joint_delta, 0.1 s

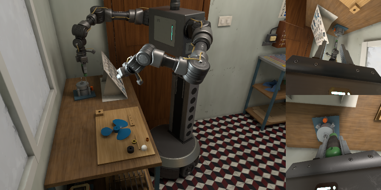R joints 98 32 -114 76 -72 11 140, 604 -324 222, 0 0 -100, 9 100 0, 33. L joints 71 42 -63 102 -63 17 60, 530 114 327, 0 -78 -62, 100 0 0, 40. Torso joints 849. Base. Camera 1038 1063 842, -48 -71 -52, -82 57 -2

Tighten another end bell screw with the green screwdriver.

R497496497492499503496487 L501499500499500500500500 B500500500
